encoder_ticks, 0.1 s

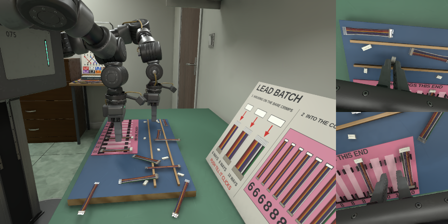R joints 103 3 -115 102 -63 8 -10, 474 -39 60, 1 0 -100, 31 -95 0, 19. L joints 104 20 -121 96 -63 11 -6, 544 184 61, 0 0 -100, 16 -99 0, 7. Torso joints 643. Camera 750 -638 339, -16 95 -28, 98 18 2
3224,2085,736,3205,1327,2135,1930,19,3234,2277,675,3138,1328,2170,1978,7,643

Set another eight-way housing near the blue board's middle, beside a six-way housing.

3232,2140,720,3219,1329,2139,1886,19,3258,2225,635,3152,1380,2186,1726,0,643
